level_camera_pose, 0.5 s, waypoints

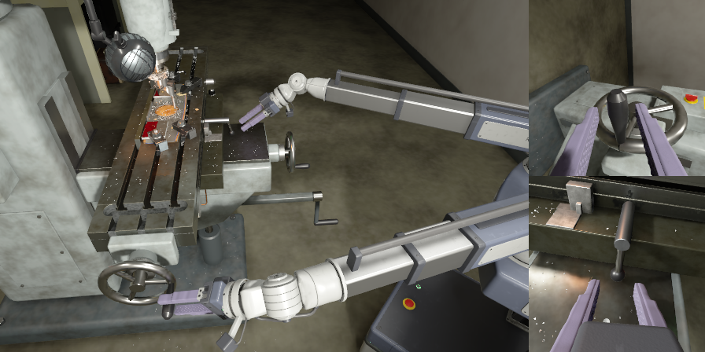R -71 686 1055, -80 59 -15, -18 0 98, 39. L -179 651 347, -88 44 16, -45 -89 -4, 42. Camera 1551, 0 66 75, 100 0 0
R482671514420559485482500598039 L455663337412544516455411496042

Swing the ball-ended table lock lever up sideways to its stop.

R472679512431571487482500598039 L471657334408535516464407496042
